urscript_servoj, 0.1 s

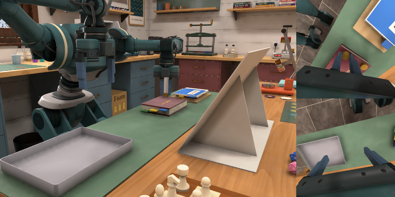R joints -23 126 26 109 121 -79 31, 402 -338 168, 0 0 -100, 0 100 0, 110. L joints 90 37 -89 113 90 -91 8, 402 111 54, 0 0 -100, 93 36 0, 23. Torso joints 261. Base. Camera 890 -880 291, -49 84 -23, 86 51 1
servoj([-0.3930, 2.1932, 0.4536, 1.8991, 2.1111, -1.3814, 0.5396]) # right
rq_move(0) # right
servoj([1.5660, 0.6371, -1.5464, 1.9707, 1.5734, -1.5918, 0.1351]) # left
rq_move(202) # left
set_torso([0.261])
set_base([0.000, 0.000, 0.0000])

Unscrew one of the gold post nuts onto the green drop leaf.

servoj([1.5604, 0.6359, -1.5405, 1.9692, 1.5707, -1.5971, 0.6494]) # left
rq_move(211) # left
set_base([0.000, 0.000, 0.0001])
